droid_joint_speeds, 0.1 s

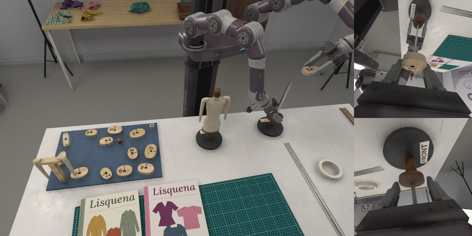R joints -18 66 10 87 -74 -35 25, 509 87 102, 20 65 -74, -96 29 0, 71. L joints 13 51 -8 74 -144 -87 52, 524 160 382, -19 -65 -74, 96 -28 0, 55. Torso joints 874. Base. Camera 1062 -736 975, -62 28 -73, 40 92 1

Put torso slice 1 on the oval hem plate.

[0.20, -0.31, 0.09, 0.33, -0.07, -0.08, -0.15, 0.25, -0.43, -0.24, 0.15, 0.37, 0.20, 0.45, 0.11, 0.51, 0.000, 0.000, 0.000, 0.00]
